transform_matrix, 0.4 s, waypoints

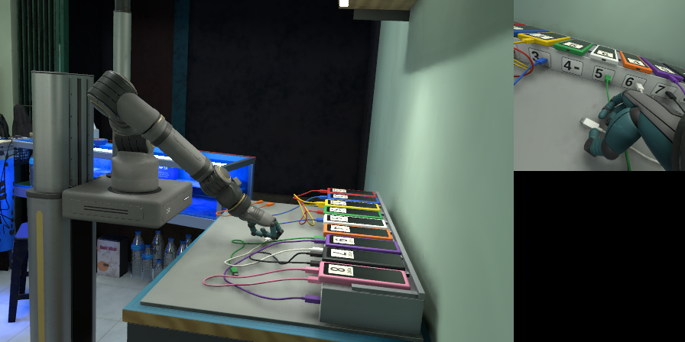R 458 -61 867, 12 49 -87, 97 -24 0, 11, tips 14 23 91, 15 56 91, 5 37 63. Base. Camera 612 -1247 1250, -16 97 -17, 98 17 6
matrix: 0.206 0.971 0.121 0.458 0.840 -0.239 0.487 -0.061 0.501 0.002 -0.865 0.867; gripper: 0.011; thumb: 0.014 0.023 0.091; index: 0.015 0.056 0.091; middle: 0.005 0.037 0.063
base: 0.000 0.000 0.000

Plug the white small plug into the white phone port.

matrix: 0.206 0.971 0.122 0.459 0.841 -0.240 0.486 -0.057 0.501 0.003 -0.866 0.857; thumb: 0.014 0.022 0.091; index: 0.014 0.055 0.092; middle: 0.006 0.036 0.062
